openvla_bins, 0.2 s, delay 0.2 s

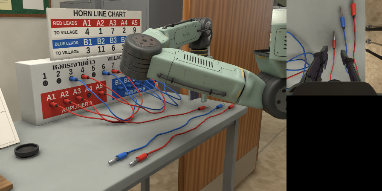R 205 1 1060, 5 96 28, 61 19 -77, 38. Base. Camera 324, -1 -97 -25

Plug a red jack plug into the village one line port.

128 128 128 128 128 129 81 128 128 128
